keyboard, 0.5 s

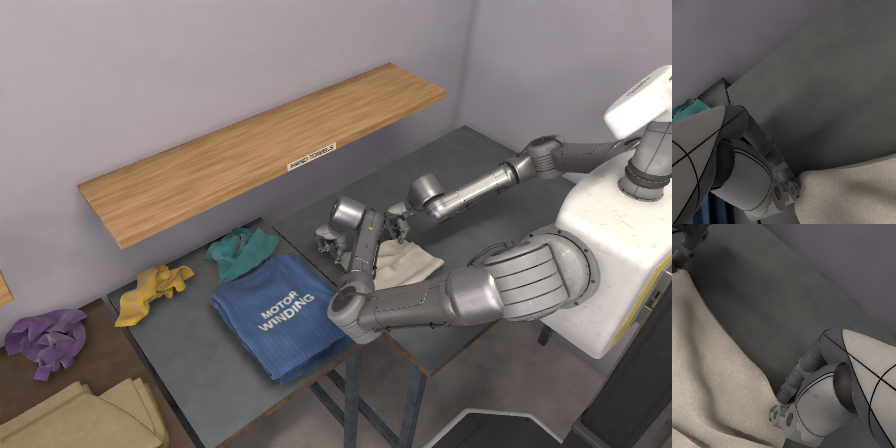R 195 1123 1164, 14 98 -16, -66 21 72, 0, tips 17 42 132, 18 60 133, 7 49 68, -11 47 60. L 0 1114 1081, 14 98 -15, 63 -21 -75, 0, tips 17 -42 133, 18 -57 134, 7 -48 68, -11 -46 60. Base. Camera 1139, 0 67 74, 100 0 0

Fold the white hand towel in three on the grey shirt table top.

R> d2 s2 k1 l2 thumb 0 1 0 index 0 -1 0
